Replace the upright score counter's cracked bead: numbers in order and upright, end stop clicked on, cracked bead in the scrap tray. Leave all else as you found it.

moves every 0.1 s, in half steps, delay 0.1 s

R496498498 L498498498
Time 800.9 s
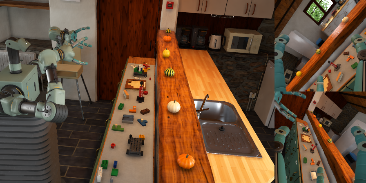C527 R424621607550507586587496450142t500418647i571541647m429541647e411665509 L422627679596507473472532409142t500582647i571459647m429459647e362667749

R496492498 L498492498
R498480498e502486500 L498478498e502484500
R498460498e502466500 L496460498e502464500
R498440498e502448500 L496440498e502444498
R496428498e500436502 L496428498e506434496
R496430498e500436502 L496428498e506436496
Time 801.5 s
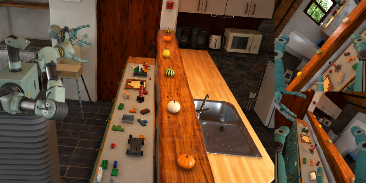C527 R424615607550507586587496450142t500418647i571541647m429541647e411658509 L422621680596507473472531409142t500582647i571459647m429459647e362660749

R496436498e500442502 L496434498e506440498
R498438498e502444500 L496438498e504442498
R498446498e502450498 L498446498e498446502
R498460498e502464498 L498460496e498460504
R496478498
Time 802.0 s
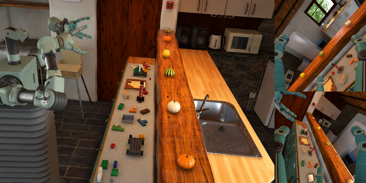C527 R424604607550507586587496450142t500418647i571541647m429541647e411648509 L422610680596507473472531409142t500582647i571459647m429459647e363651748

hold
hold
hold
B501500499
B506500496
